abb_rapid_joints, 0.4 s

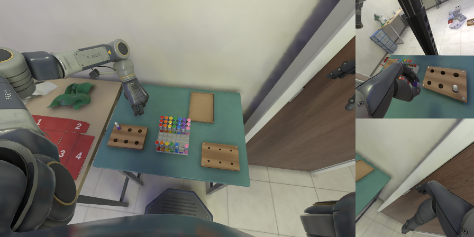R joints 82 75 -54 100 73 -91 8, 452 -420 1211, 0 0 -100, 100 0 0, 96, tips 15 -12 123, 21 106 124, 4 106 125, -13 107 122, -28 104 102. L joints 38 87 -111 64 -53 91 65, 446 228 999, -7 9 -99, 73 68 1, 8, tips 16 -36 124, 24 -60 125, 7 -58 125, -11 -43 56, -22 -42 51. Torso joints 701. Base. Head 7 59. Camera 102 7 1546, 51 6 -86, 12 -99 0
T_ROB_R: MoveAbsJ [81.6,75.2,-53.7,100.4,73.2,-90.9,8.2], vmax, fine, tool0;
T_ROB_R: g_MoveTo 96.0;
T_ROB_R: Set_thumb [14.9,-12.0,123.1];
T_ROB_R: Set_index [21.1,105.6,124.2];
T_ROB_R: Set_middle [3.9,106.3,125.3];
T_ROB_R: Set_ring [-12.5,106.7,121.6];
T_ROB_R: Set_little [-28.1,104.4,102.2];
T_ROB_L: MoveAbsJ [38.5,86.9,-111.1,63.8,-52.5,90.7,64.7], vmax, fine, tool0;
T_ROB_L: g_MoveTo 8.4;
T_ROB_L: Set_thumb [15.7,-35.9,123.9];
T_ROB_L: Set_index [24.1,-60.2,125.0];
T_ROB_L: Set_middle [6.5,-58.4,124.9];
T_ROB_L: Set_ring [-10.5,-43.4,55.5];
T_ROB_L: Set_little [-22.0,-41.7,50.8];
Set_torso [701.0];
Set_base [0.0,0.0,0.0];
Set_head [6.8,58.9];

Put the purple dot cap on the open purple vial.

T_ROB_R: MoveAbsJ [81.6,74.8,-54.1,100.5,72.8,-90.6,8.1], vmax, fine, tool0;
T_ROB_L: MoveAbsJ [63.3,90.1,-112.6,83.9,-53.9,63.7,99.5], vmax, fine, tool0;
T_ROB_L: g_MoveTo 0.0;
T_ROB_L: Set_thumb [18.1,-53.0,117.8];
T_ROB_L: Set_index [22.1,-50.6,121.5];
T_ROB_L: Set_middle [6.0,-49.9,121.1];
T_ROB_L: Set_ring [-10.8,-43.7,55.3];
T_ROB_L: Set_little [-21.6,-41.6,50.8];
Set_torso [703.9];
Set_base [0.0,0.1,0.0];
